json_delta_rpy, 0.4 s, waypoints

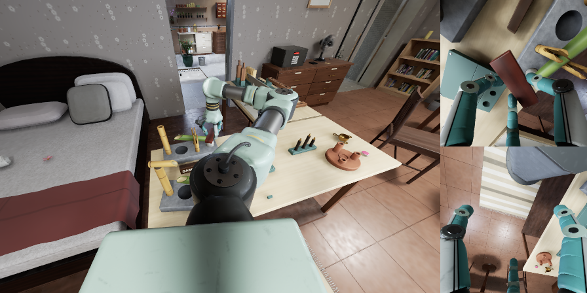R 383 11 451, 0 0 -100, 0 100 0, 142, tips 0 -82 147, 71 41 147, -71 41 147. L 35 696 177, -3 1 -100, -96 27 3, 40, tips 0 32 147, 21 -15 145, -21 -15 145. Base. Head 86 42. Camera 31 87 641, 5 74 -67, 100 -7 0

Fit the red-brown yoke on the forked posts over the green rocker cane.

{"right": {"position": {"x": -0.2, "y": 0.1, "z": 0.1}, "rotation": {"roll": 0.0, "pitch": -0.1, "yaw": 0.0}}, "left": {"position": {"x": -85.5, "y": 56.8, "z": 19.8}, "rotation": {"roll": 0.1, "pitch": 0.8, "yaw": 26.7}, "grip": 0.18, "thumb": {"thumb_x": 0.0, "thumb_y": -10.2, "thumb_z": -2.9}, "index": {"index_x": -2.0, "index_y": 7.2, "index_z": -2.0}, "middle": {"middle_x": 3.4, "middle_y": 6.9, "middle_z": -2.0}}, "base": {"forward": -0.1, "left": 0.2, "turn_left": 0.0}}
